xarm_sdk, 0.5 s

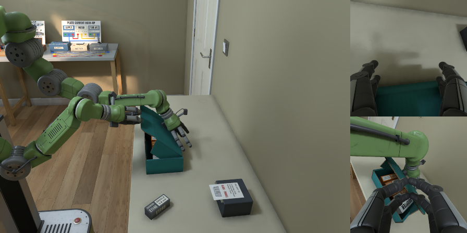R 554 -7 1047, 76 47 -45, 65 -53 54, 0, tips 19 -7 146, 18 6 146, -18 9 146, -18 -4 146. L 772 56 876, 54 -17 -83, -8 -99 15, 126, tips 18 73 147, 18 -73 146, -18 -73 147, -18 73 147. Base. Camera 599 -956 1604, 10 86 -50, 99 -11 2
right.set_servo_cartesian([554.2, -6.7, 1047.2, 129.6, -45.1, 91.2])
right.set_gripper_position(0)
right.move_thumb(18.6, -6.8, 146.1)
right.move_index(18.4, 6.1, 146.5)
right.move_middle(-18.4, 8.6, 146.0)
right.move_ring(-18.4, -4.3, 146.0)
left.set_servo_cartesian([772.4, 55.8, 875.7, 169.9, -33.0, 1.1])
left.set_gripper_position(850)
left.move_thumb(18.3, 72.8, 146.9)
left.move_index(18.4, -73.2, 146.3)
left.move_middle(-18.4, -73.1, 146.8)
left.move_ring(-18.4, 72.6, 146.7)
base.move(0.0, 0.0, 0.0)

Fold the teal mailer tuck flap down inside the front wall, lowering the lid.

right.set_servo_cartesian([545.7, -6.6, 1011.3, 128.0, -45.1, 91.0])
right.move_thumb(18.6, -4.4, 145.0)
right.move_index(18.4, 2.2, 144.5)
right.move_middle(-18.4, 3.9, 144.5)
right.move_ring(-18.4, 1.2, 144.4)
left.set_servo_cartesian([771.2, 55.4, 876.4, 170.0, -36.4, 1.2])
left.move_thumb(18.3, 72.5, 147.0)
left.move_index(18.4, -72.4, 146.6)
left.move_middle(-18.4, -73.4, 146.3)
left.move_ring(-18.4, 72.7, 147.1)
base.move(0.1, 0.0, 0.0)
